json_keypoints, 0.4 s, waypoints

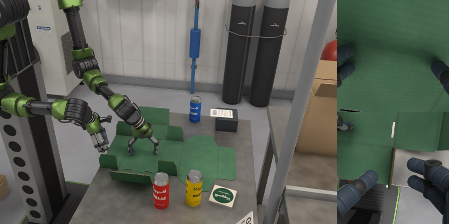R 348 -156 137, 35 7 -94, 24 -97 2, 34, tips 0 -26 145, 12 25 147, -12 25 147. L 474 -26 21, 2 -1 -100, 98 17 1, 90, tips 0 54 145, 12 -53 146, -12 -53 146. Base. Camera 797 -1140 943, -16 84 -52, 98 19 1
{"right": {"points": [306.6, -164.5, 248.8, 341.6, -130.1, 136.1, 354.6, -182.1, 137.0], "thumb": [0.0, -26.1, 145.4], "index": [11.5, 24.6, 146.9], "middle": [-11.5, 24.6, 146.9]}, "left": {"points": [472.3, -24.2, 141.3, 528.3, -16.3, 22.0, 420.1, -35.3, 20.6], "thumb": [0.0, 54.2, 145.5], "index": [11.5, -52.8, 146.4], "middle": [-11.5, -52.8, 146.4]}, "base": [0.0, 0.0, 0.000]}

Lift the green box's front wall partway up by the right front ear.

{"right": {"points": [298.0, -157.5, 239.2, 333.3, -120.8, 127.1, 336.5, -174.8, 123.6], "thumb": [0.0, -26.3, 146.0], "index": [11.5, 25.2, 147.1], "middle": [-11.5, 25.2, 147.1]}, "left": {"points": [471.6, -23.1, 128.1, 527.8, -15.3, 8.9, 419.3, -34.5, 7.4], "thumb": [0.0, 54.5, 145.2], "index": [11.5, -53.0, 146.3], "middle": [-11.5, -53.0, 146.3]}, "base": [-0.1, 0.0, 0.000]}
